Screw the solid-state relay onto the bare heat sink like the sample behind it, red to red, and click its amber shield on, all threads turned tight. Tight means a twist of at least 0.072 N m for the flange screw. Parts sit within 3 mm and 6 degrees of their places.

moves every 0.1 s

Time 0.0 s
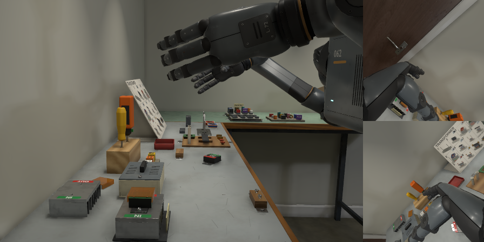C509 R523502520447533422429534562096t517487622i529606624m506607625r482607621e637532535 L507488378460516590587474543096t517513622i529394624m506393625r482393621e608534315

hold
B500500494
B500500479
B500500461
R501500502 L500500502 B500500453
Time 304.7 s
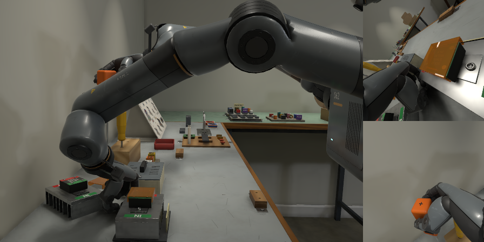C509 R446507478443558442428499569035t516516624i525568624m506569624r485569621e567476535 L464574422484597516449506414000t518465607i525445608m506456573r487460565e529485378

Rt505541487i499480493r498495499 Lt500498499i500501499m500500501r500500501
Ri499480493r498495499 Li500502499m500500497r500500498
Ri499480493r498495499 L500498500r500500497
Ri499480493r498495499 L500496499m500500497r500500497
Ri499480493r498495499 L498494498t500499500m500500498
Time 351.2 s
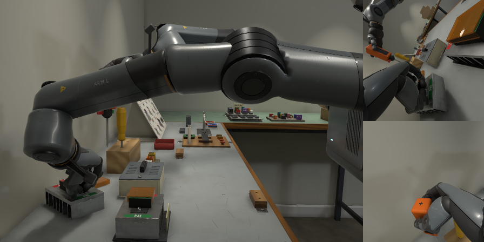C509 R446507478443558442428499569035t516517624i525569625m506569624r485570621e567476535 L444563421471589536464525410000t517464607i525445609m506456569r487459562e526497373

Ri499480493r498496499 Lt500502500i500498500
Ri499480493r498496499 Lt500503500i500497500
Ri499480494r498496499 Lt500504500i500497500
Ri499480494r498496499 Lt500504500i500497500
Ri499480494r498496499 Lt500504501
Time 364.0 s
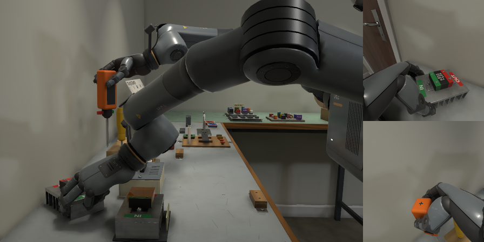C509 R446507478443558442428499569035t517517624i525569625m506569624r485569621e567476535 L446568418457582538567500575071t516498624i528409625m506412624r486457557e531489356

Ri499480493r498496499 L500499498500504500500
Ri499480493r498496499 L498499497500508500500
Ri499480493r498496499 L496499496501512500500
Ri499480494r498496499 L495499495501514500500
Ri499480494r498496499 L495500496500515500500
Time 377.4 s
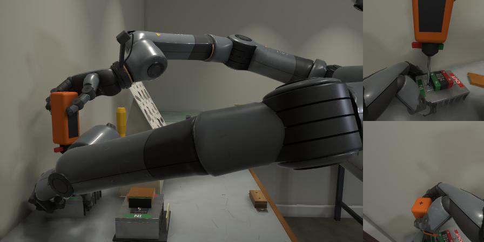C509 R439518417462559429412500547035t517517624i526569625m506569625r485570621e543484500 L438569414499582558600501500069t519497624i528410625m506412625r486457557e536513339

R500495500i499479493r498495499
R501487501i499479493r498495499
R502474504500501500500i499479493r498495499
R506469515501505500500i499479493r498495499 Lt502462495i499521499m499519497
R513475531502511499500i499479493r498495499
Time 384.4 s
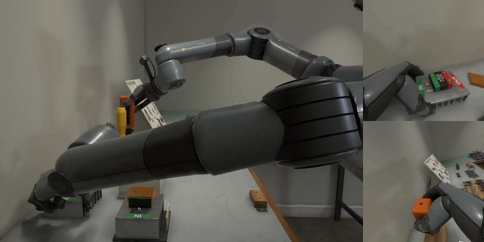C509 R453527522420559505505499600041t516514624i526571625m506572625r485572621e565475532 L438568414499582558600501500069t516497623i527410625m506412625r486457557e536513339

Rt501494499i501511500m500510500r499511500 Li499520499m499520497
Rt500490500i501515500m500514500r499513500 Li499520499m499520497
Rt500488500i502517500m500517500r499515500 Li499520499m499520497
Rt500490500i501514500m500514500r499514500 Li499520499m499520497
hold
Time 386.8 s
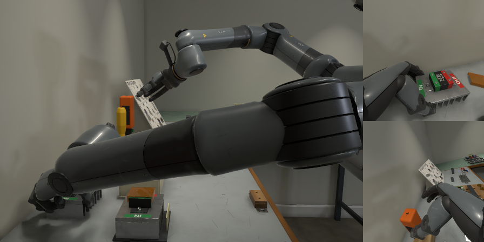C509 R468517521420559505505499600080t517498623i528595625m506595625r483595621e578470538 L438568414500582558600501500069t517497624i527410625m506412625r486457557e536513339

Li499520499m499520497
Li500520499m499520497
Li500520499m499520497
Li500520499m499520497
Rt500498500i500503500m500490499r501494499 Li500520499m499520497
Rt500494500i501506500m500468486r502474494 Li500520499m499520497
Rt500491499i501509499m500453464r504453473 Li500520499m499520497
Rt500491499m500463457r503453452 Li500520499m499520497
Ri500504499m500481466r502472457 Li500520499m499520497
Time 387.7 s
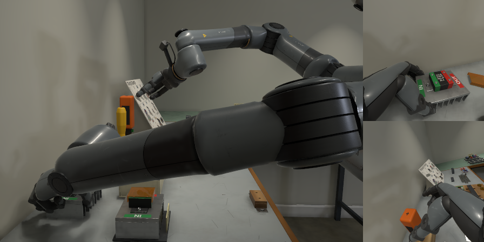C509 R468517521420559505505499600071t517491623i529603624m506554601r486557606e578470538 L438568414500582558600501500069t517497624i527410625m506412625r486457557e536513339

Li500520499m499520497
Rm500498493r500498492 Li500520499m499520497
Rr500500494 Li500520499m499520497
R503502494500499499500t500504501i499495501 Li500520499m499520497
R508505483500496495500t500510502i499490501 Lt503462495i500520499m499520497
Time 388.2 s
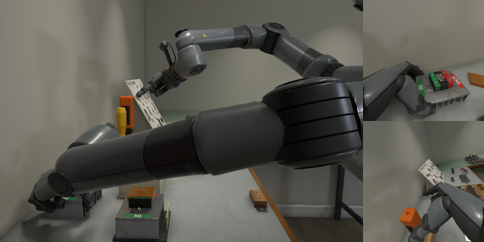C509 R469517520420560504505499600069t517488622i529604624m506544575r487540568e578470538 L438568414500582558600501500069t517497624i527410625m506413625r486457557e536513339

R511507471499493492500t500511502i499489501 Li500520499m499520497
R513510462499490489500i499495500 Li500520499m499520497
R511513457500489487500t500504500i500496500e493494491 Li500520499m499520497
R507514455500488487500t500503500e487493486 Li500520499m499520497
R501515456501488487500t500501500i500497500 Li500520499m499520497
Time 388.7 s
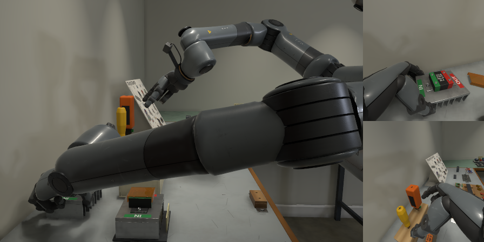C509 R475523499434575491487500599052t517500624i528593625m506544575r487540567e574468534 L438568414500582557600501500069t517496623i527410625m506412625r486457557e535513339

R494516458501488488500t500512501i499486501m500500498r500500498 Li500520499m499520497
R488518461501487488500t500501500i500498500m500500499r500499500 Li500520499m499520497
R482520464502487488500t500510500i499490500m500500498r500500499 Li500520499m499520497
R477521467503487489500t500495499i501507499m500500501r500500501 Li500520499m499520497
R473522472503486490500 Li500520499m499520497
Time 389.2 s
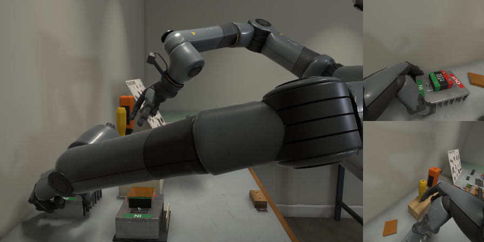C509 R469534478456588482464501593040t517507624i527584625m506544574r487540566e560470523 L438568414500582557600501500069t517496623i527410625m506412625r486457557e536513339

R470523478503486490500 Li500520499m499520497
R468524484504486491500 Li500520499m499520497
R467525489504486492500 Li500520499m499520497
R466526493504486492500 Li500520499m499520497
R468524497505486493500 Li500520499m499520497
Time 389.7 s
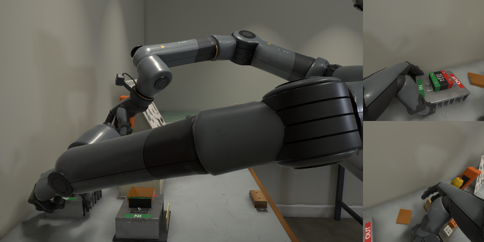C509 R454547469476595480443503582050t517501624i528591625m506544575r487540567e547482511 L438568414499582557600501500069t517496623i527410625m506412625r486457557e536513339

R472521500504488494500 Li500520499m499520497
R480515501503492496500 Li500520499m499520497
R490507502 Li500520499m499520497
Li500520499m499520497
R500499502500500501500 Li500520499m499520497
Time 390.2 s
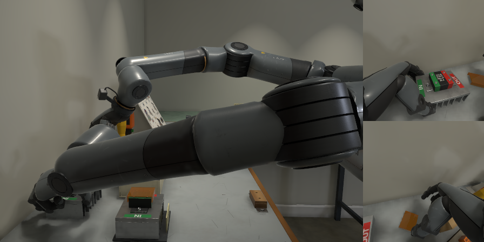C509 R444555468487598482432504573050t517501624i528591625m506544575r487540567e542489505 L438568414499582558600501500069t517496623i528410625m506412625r486457557e536513339

Li500520499m499520497
Li500520499m499520497
R500500500 Li500520499m499520497
Li500520499m499520497
Li500520499m499520497
R500504499t500504500i499494500 Li500520499m499520497
R500512497 Li500520499m499520497
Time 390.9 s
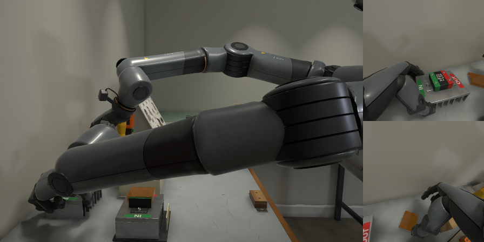C509 R444556468487597482431504573047t517503624i527588625m506544575r487540567e542490505 L438568414500582558600501500069t517496623i527410625m506412625r486457557e536513339

R500521495t500504500 Li500520499m499520497
R501527493500500501500t500501500i500499500 Li500520499m499520497
R501528493t500505500i499494500m500500499 Li500520499m499520497
R500524495t500501500i500499500m500501500 Li500520499m499520497
R499517496t500503500i500497500m500501500 Li500520499m499520497
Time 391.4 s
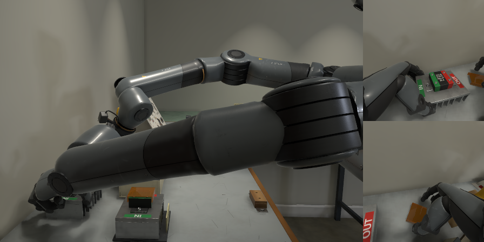C509 R444570465486597482431504573040t517507624i527583625m506544574r487540567e540495502 L438568414500582558600501500069t517496623i527410625m506412625r486457557e536513339

R499512497t500501500i500503500m500500501 Li500520499m499520497
R499507498 Li500520499m499520497
R500503500 Li500520499m499520497
Li500520499m499520497
Li500520499m499520497
Li500520499m499520497
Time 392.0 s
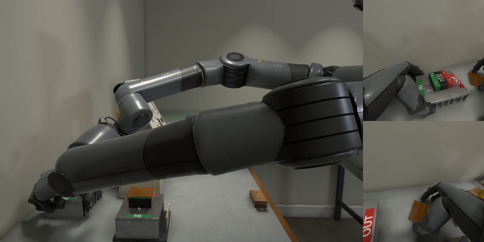C509 R444572464486597482431504573040t517508624i527585625m506544575r487540567e539498501 L438568414500582558600501500069t517496623i527410625m506412625r486457557e536513339

Li500520499m499520497
Li500520499m499520497
Rt500503500i500494500 Li500520499m499520497
Li500520499m499520497
R501500499t500503500 Li500520499m499520497
Rt500503500i500495500 Li500520499m499520497
R500500500i500495500 Li500520499m499520497
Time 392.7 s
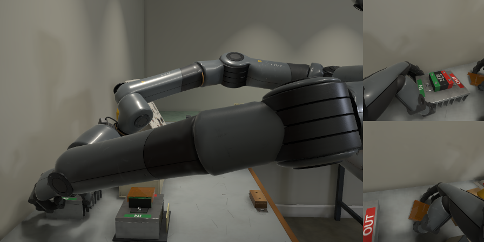C509 R444572464486597482431504573033t517512624i526578625m506544575r487540567e539497501 L438568414500582558600501500069t517496623i527410625m506412625r486457557e536513339

Rt500502500i500495500 Li500520499m499520497
Rt500503500i500495500 Li500520499m499520497
Rt499500500i500499500 Li500520499m499520497
Rt500507499i499494499m500500498r500500499 Li500520499m499520497
Rt501515498i499487497m500500497r500500497 Li500520499m499520497
Rt502520497i499481495 Li500520499m499520497
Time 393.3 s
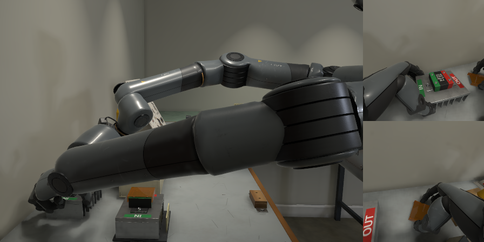C509 R444572464486597482431504573028t516514623i526574625m506544574r487540566e539497501 L438568414500582558600501500069t517496623i527410625m506412625r486457557e536513339

Rm500500497r500500497 Li500520499m499520497
Rt503520497i499480495m500500497r500500497 Li500520499m499520497
Rm500500497r500500497 Li500520499m499520497
Rm500500497r500500497 Li500520499m499520497
Rt504521497m500500497r500500497 Li500520499m499520497
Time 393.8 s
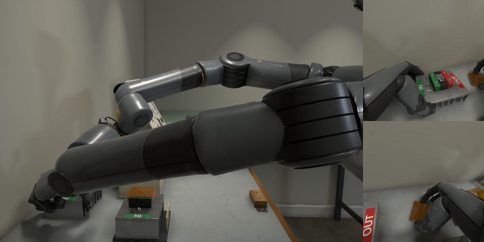C509 R444572464486597482431504573028t515514623i526573624m506544569r487540561e539497501 L438568414500582558600501500069t517496623i527410625m506412625r486457557e536513339

Li500520499m499520497
Rm500500497r500501498 Li500520499m499520497
Li500520499m499520497
Li500520499m499520497
Rm500501498r500501499 Li500520499m499520497
Li500520499m499520497
Li500520499m499520497
Li500520499m499520497
R500497500 Li500520499m499520497
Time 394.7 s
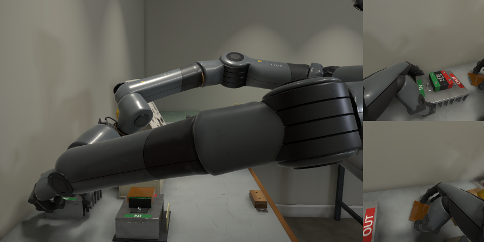C509 R444572464486597482431504573028t516515623i526573624m506545564r487542557e539497501 L438568414500582558600501500069t517496623i527410625m506412625r486457557e536513339

R500490500 Li500520499m499520497
R500484500 Li500520499m499520497
R500482500 Li500520499m499520497
R501486499 Li500520499m499520497
R501493500 Li500520499m499520497
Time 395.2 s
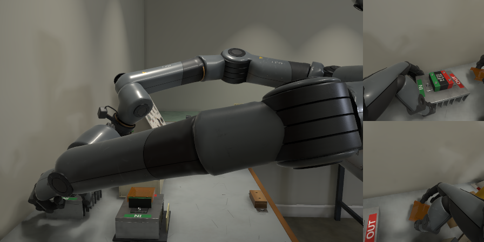C509 R444565464486597482432504573028t516515623i526573624m506545564r487542557e540494502 L438568414500582558600501500069t517496623i527410625m506412625r486457557e536513339

R500498500 Li500520499m499520497
Li500520499m499520497
Rt505521496m500500499r500501499 Li500520499m499520497
Li500520499m499520497
Li500520499m499520497
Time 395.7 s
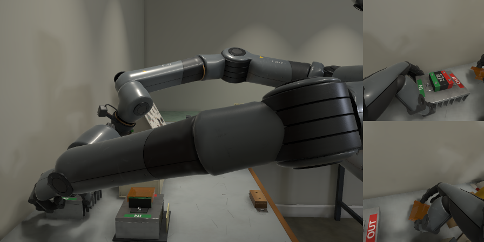C509 R444565464486597482431504573028t517515623i526574625m506545563r486543556e540494502 L438568414500582558600501500069t517496623i527410625m506412625r486457557e536513339

Li500520499m499520497
Li500520499m499520497
R500496497500499500500 Li500520499m499520497
R501486492500496500500 Li500520499m499520497
R502479483500491500500 Li500520499m499520497
R502477472500486500500 Li500520499m499520497
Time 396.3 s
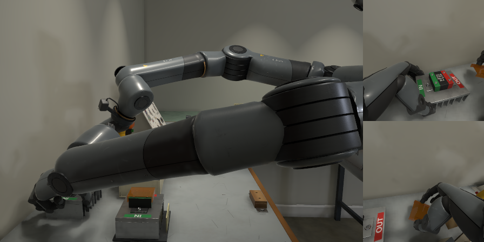C509 R444560460487597481427503568028t517515623i526574625m506545563r486543556e541492502 L438568414500582558600501500069t517496623i528410625m506412625r486457557e536513339

R501480464501484500500 Li500520499m499520497
R498483459500483500500 Li500520499m499520497
R495486458500483500500 Li500520499m499520497
R493488457500483500500 Li500520499m499520497
R491492458500483500500 Li500520499m499520497
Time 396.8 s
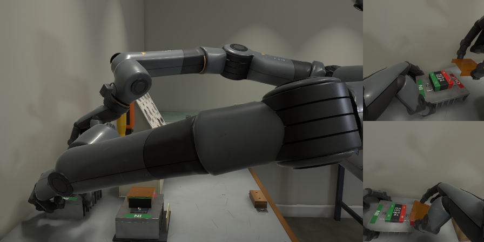C509 R443550438494598479409503541028t517515623i526574625m506545563r486543556e539492493 L438568414500582557600501500069t517496623i527410625m506412625r486457557e536513339

R489499461500485500500 Li500520499m499520497
R491506471499488500500 Li500520499m499520497
R495513486 Li500520499m499520497
R498514497 Li500520499m499520497
R500508501500500501500 Li500520499m499520497
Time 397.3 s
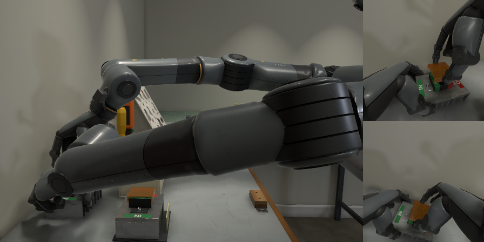C509 R440554426498597478403504525028t517515623i526574625m506545563r486543556e537500483 L438568414500582558600501500069t517496623i527410625m506412625r486457557e536513339

Li500520499m499520497
Li500520499m498520497
Li500520499m498520497
Li500520499m498520497
Li500520499m498520497
Li500520499m498520497
Li500520499m498520497
R501500500500500501500 Li500520499m498520497
R503501501501500502500 Li500520499m498520497
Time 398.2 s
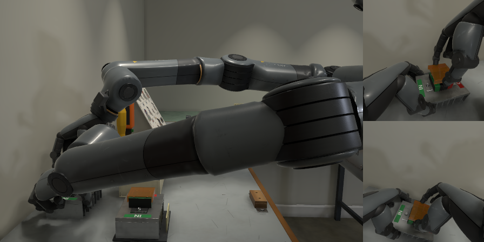C509 R440555426497597478403503525028t517515623i526574625m506545563r486543556e537499484 L438568414500582558600501500069t517496623i527410625m506412625r486457557e536513339

R505503501501500504500 Li500520499m498520497
R504504501501500506500 Li500520499m498520497
R502504500501500505500 Li500520499m498520497
R501503500 Li500520499m498520497
R500502499 Li500520499m498520497
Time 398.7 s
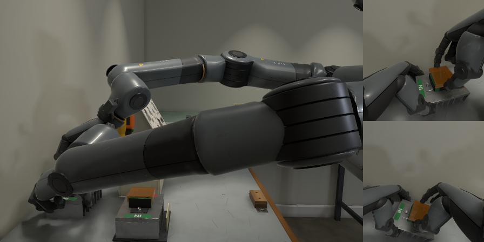C509 R441556426490597479403495525028t517515623i526574625m506545563r486543556e538497488 L438568414500582558600501500069t517496623i527410625m506412625r486457557e536513339

R498501500 Li500520499m498520497
R497501500500500499500 Li500520499m498520497
R497501500499500496500 Li500520499m498520497
R498502501499500493500 Li500520499m498520497
R498503501499500492500 Li500520499m498520497
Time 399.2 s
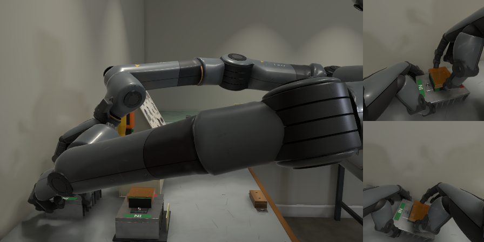C509 R440557426495598479403501525028t517514623i526573625m506545563r486543556e537500485 L438568414500582558600500500069t517496623i528410625m506412625r486457557e535513339

R499503500499500493500 Li500520499m498520497
R500503500 Li500520499m498520497
R501503500 Li500520499m498520497
Li500520499m498520497
Li500520499m498520497
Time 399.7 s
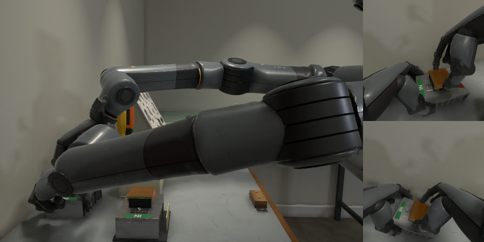C509 R441558426501597478403507525028t517514623i526573625m506545563r486543556e537502482 L438569414499582558600501500069t517496623i528410625m506412625r486457557e535513339

Lt503462496i500520499m498520497
Li500520499m498520497
Li500520499m498520497
Li501520499m498520497
Li501520499m498520497
Li501520499m498520497
R500503500 Li501520499m498520497
R500505500 Li501520499m498520497
R500507500 Li501520499m498520497
R500509500 Li501520499m498520497
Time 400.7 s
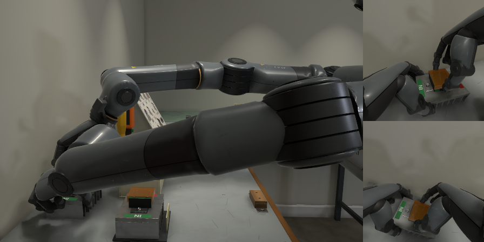C509 R441559426501597477403507525028t517514623i526573624m506545563r486543556e537502482 L438568414499582557600501500069t516497624i528410625m506412625r486457557e535513339

R500510501 Li501520499m498520497
R500512501 Li501520499m498520497
R500513500 Li501520499m498521497
R500513500 Li500520499m498521497
Rt501522497 Li500520499m498521496
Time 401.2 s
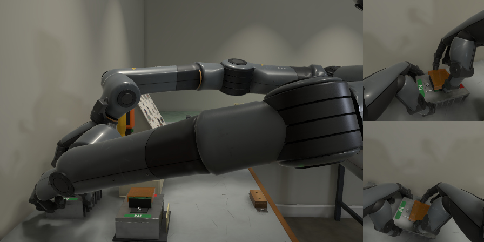C509 R441559426500597477403506525029t517513623i526572624m506545563r486543556e537503482 L438568414499582557600501500069t516496624i528410625m506412625r486457557e535513339

R500513501 Li500520499m498521496
Li500520499m498521496
Li500520499m498521497
Li500520499m498521497
Lt504462495i500520499m498521497
Li500520499m498521497
R499514500 Li500520499m498521496
R499515500 Li500520499m498521496
Li500520499m498521496
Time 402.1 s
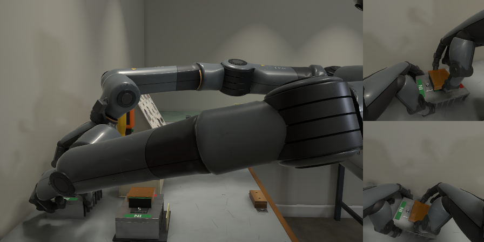C509 R440559426500597477403506525029t516512623i526571624m506545563r486543556e537503482 L439568414499582557600501500069t516496624i528410625m506412625r486457557e535513339

R500516501 Lt505462496i500520499m498521497
R500514501 Li500520499m498521497
R500510501 Li500520499m498521496
R500506500 Li500520499m498521497
R500502500 Li500520499m498521497
R500500500 Lt504462495i500520499m498520497
R500499500 Li500520499m498520497
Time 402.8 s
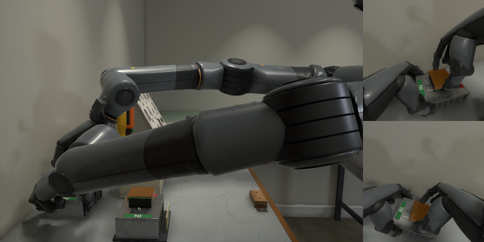C509 R440559426501597477403507525029t516513623i526572624m506545563r486543556e537502482 L438568414499582558600501500069t517497624i528410625m506412625r486457557e536513339

R501498500 Li500520499m498520497
R501498500 Li500520499m498520497
Li500520499m498520497
Li500520499m498520497
Li501520499m498520497
Li501520499m498520497
Rt503520497 Li501520499m498520497
Li501520499m498520497
Li501520499m498520497
Rt501511499i499489498 Lt501479499i501511500m499511499
R500500500t500501500i500499500 Lt500498500i500501500m500501500
R500501500t500499500i500501500 Lt500501500i500499500m500499500
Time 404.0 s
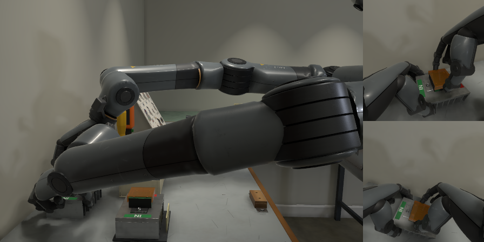C509 R440558426501598478403507525030t516513624i526574625m506545563r486543556e537502482 L438568414500582558600500500072t517498623i528409624m506412625r486457557e535513339

Rt500499500i500502500 Lt500501500i500498500m500498500
Rt500499500i500502500 Lt500501500i500498500m500498500
R500500501t500498500i500503500 Lt501501500i500498500m500498500
R500496502t501493500i501509500m500499504r500499503 Lt500506500i501493500m500491500r500501503
R500488503t501489499i501513500m500500506r500499505 Lt500512499i501492501m500484500r500501505
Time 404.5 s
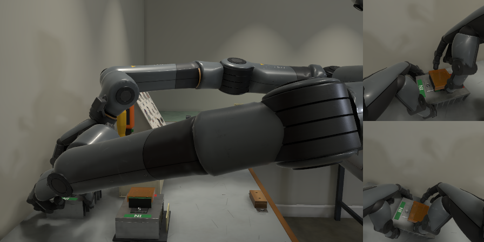C509 R440558427501597478403507525035t516509624i526578625m506545564r486543557e537502482 L438569414500582558600500500079t517502623i528405625m506407625r487458557e535513339

R501478504t501493500m500501507r500499505 L500496498i501493500m500484499r500501505
R501468506t501497500m500500506r500499505 L500490493t500506499i500496499m500492499r500501506
R500460507t500501500m500499505r500499505 L500482488t500501500i500497499m500499500r500501505
R500454507m500499504r500499504 L500475484t500499500m500502500r500501504
R500455507t500501500r500499503 L501468482
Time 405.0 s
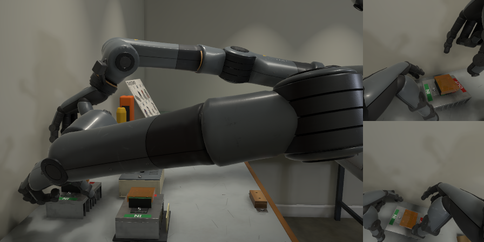C509 R440537430501598478403507525046t517503623i527589625m506544574r487541565e538494484 L438560408500582558600500500096t517512622i529396624m506394624r487460566e537510336

R501461506m500500502 L500460482m500501500r500500501
R501473504 L499458483
R500487502 L500464485e506484494
L500474489e505486496
L500488495e501495499
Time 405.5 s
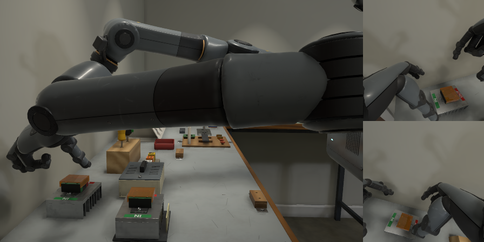C509 R440528432501598478403507525046t517504623i527589625m506544575r487540566e539489483 L438542400500582558600500500096t517511622i529396624m506395624r487460566e541502332

hold
L500501500
hold
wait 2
L499500501
hold
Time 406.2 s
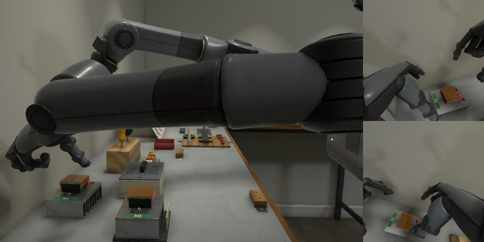C509 R440528431501598478403507525046t517504623i527589625m506544575r487540566e539489483 L438542400500582558600500500096t517511622i529396624m506395624r487460566e541502332

hold
hold
hold
hold
hold
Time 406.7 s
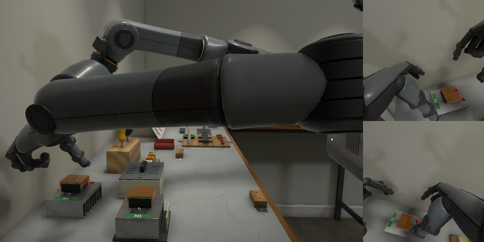C509 R440528432501598478403507525046t517504623i527589625m506544575r487540566e539489483 L438542400500582558600500500096t517511622i529396624m506395624r487460566e541502332

hold
hold
hold
hold
hold
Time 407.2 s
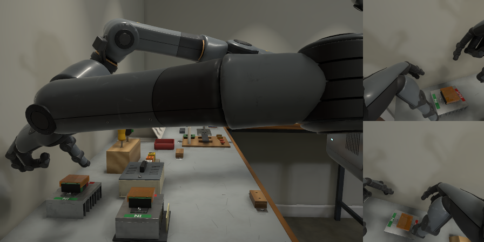C509 R440528432501598478403507525046t517504623i527589625m506544575r487540566e539489483 L438542400500582558600500500096t517511622i529396624m506395624r487460566e541502332

done
